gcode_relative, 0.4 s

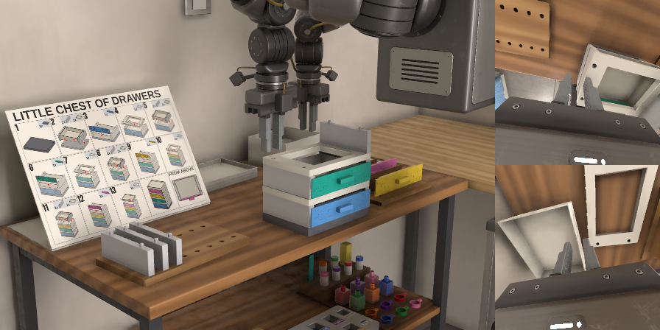R 658 -307 892, 0 0 -100, -100 -2 0, 21. L 410 134 967, 0 -1 -100, -5 -100 1, 24. Camera -587 1286 1361, 65 -71 -28, -74 -68 0

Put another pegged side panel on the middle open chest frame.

T2 G91 G1 X15.1 Y91.5 Z-27.0 A0.1 B-0.2 C0.9 S23.8
